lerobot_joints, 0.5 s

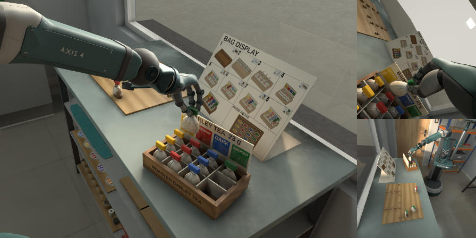R joints 58 7 111 9 -18, 366 -486 208, 0 -35 -94, 70 -66 25, 8, tips 16 34 124, 21 56 126, 4 58 125. Torso joints 473. Base. Camera -287 -315 642, 80 -17 -57, -17 -98 5
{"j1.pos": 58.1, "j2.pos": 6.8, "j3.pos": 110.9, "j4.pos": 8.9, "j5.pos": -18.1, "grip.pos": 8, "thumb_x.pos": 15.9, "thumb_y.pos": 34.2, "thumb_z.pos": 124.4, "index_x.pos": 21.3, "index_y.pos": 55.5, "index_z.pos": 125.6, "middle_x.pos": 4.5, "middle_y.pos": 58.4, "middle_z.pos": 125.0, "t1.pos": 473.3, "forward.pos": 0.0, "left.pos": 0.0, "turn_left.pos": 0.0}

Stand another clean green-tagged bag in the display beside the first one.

{"j1.pos": 64.9, "j2.pos": 7.1, "j3.pos": 111.5, "j4.pos": 8.0, "j5.pos": -18.0, "grip.pos": 0, "thumb_x.pos": 17.3, "thumb_y.pos": 41.9, "thumb_z.pos": 122.4, "index_x.pos": 21.2, "index_y.pos": 50.3, "index_z.pos": 124.0, "middle_x.pos": 4.5, "middle_y.pos": 57.2, "middle_z.pos": 124.8, "t1.pos": 473.3, "forward.pos": 0.0, "left.pos": 0.0, "turn_left.pos": 0.0}
